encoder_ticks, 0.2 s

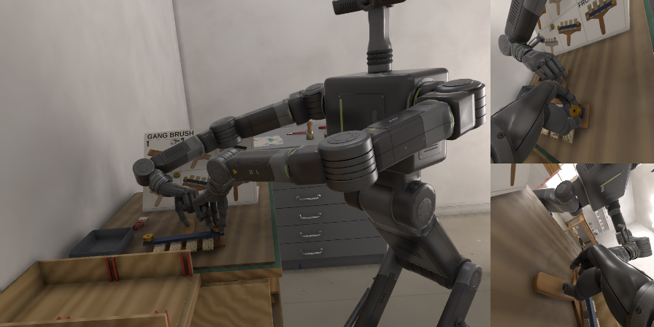R joints 72 42 -85 41 136 -107 -144, 465 -312 45, 1 47 -88, -72 61 32, 18, tips 15 24 124, 15 71 125, 6 43 74, -10 40 66, -22 39 60. L joints 81 0 -93 71 92 -48 -19, 446 -185 61, 1 0 -100, -8 100 0, 19, tips 15 -30 124, 24 -64 126, 6 -63 125, -10 -42 56, -22 -42 51. Torso joints 330. Base. Camera 821 660 473, -48 -84 -25, -85 52 -10
2872,2531,1084,2519,3601,828,411,18,15,24,124,15,71,125,6,43,74,-10,40,66,-22,39,60,2969,2045,989,2854,3096,1503,1836,19,15,-30,124,24,-64,126,6,-63,125,-10,-42,56,-22,-42,51,330,0,0,2048

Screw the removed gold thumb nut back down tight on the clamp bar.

2866,2524,1082,2506,3600,826,407,32,19,10,126,15,71,125,6,43,74,-10,41,66,-21,39,60,2933,1988,1066,2704,3234,1353,1469,4,16,-43,120,22,-55,122,6,-56,122,-10,-42,56,-22,-42,51,329,0,0,2048
